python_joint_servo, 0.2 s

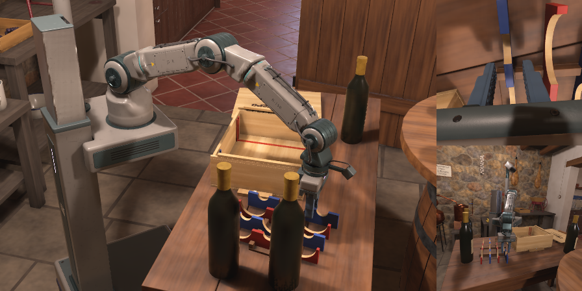R joints 65 63 -5 56 6 61 -16, 322 -628 49, 0 0 -100, -81 -59 0, 31. Torso joints 515. Base. Camera -449 -1513 913, 42 76 -50, 88 -48 0
arm.servo_j([1.136, 1.094, -0.092, 0.978, 0.096, 1.073, -0.284])
arm.gripper.move(0.031)
torso.move(0.515)
base.move(0.000, 0.000, 0.000)

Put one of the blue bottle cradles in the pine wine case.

arm.servo_j([1.136, 1.095, -0.092, 0.977, 0.096, 1.074, -0.284])
arm.gripper.move(0.000)
